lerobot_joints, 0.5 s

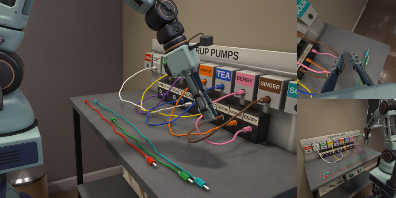R joints 6 13 -15 118 -27 26 52, 498 -242 1012, 32 -39 -86, -77 -64 0, 27. Torso joints 336. Base. Camera 49 -727 1221, 47 84 -27, 88 -48 2
{"j1.pos": 6.2, "j2.pos": 13.1, "j3.pos": -15.0, "j4.pos": 117.7, "j5.pos": -26.8, "j6.pos": 25.6, "j7.pos": 52.5, "grip.pos": 19, "t1.pos": 335.6, "forward.pos": 0.0, "left.pos": 0.0, "turn_left.pos": 0.0}

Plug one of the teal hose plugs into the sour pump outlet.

{"j1.pos": -0.8, "j2.pos": 17.9, "j3.pos": -24.5, "j4.pos": 118.3, "j5.pos": -33.2, "j6.pos": 29.7, "j7.pos": 78.0, "grip.pos": 19, "t1.pos": 335.6, "forward.pos": 0.0, "left.pos": 0.1, "turn_left.pos": 0.0}
